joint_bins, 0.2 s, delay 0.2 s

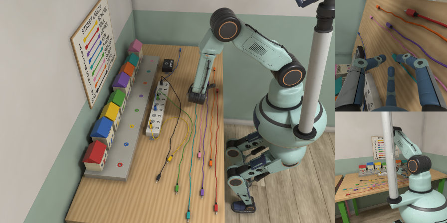R joints -13 37 124 -74 59 -9, 351 -115 800, 3 -81 -58, -1 58 -81, 27, tips 0 -22 147, 19 11 147, -18 11 146. Torso joints 211. Base. Camera 329 1078 1790, 11 -71 -69, -99 -13 -2

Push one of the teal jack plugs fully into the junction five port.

129 133 126 126 127 131 48 128 128 128 128 128 128 128 128 128 128 128 128 128
